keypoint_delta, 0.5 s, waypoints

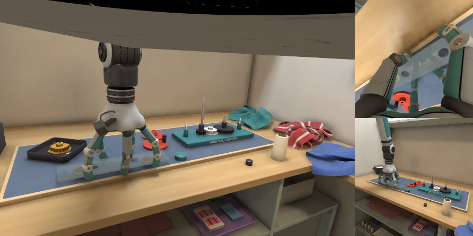R -118 254 484, 0 100 0, -46 0 89, 71, tips 0 -21 152, 76 -25 146, 32 45 146, -32 45 146, -76 -25 146. Camera 289, 1 27 96, 100 -5 0

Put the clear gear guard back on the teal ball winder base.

R500496500493500513507500487t500517492i500499500m499496500r501497500l499499500
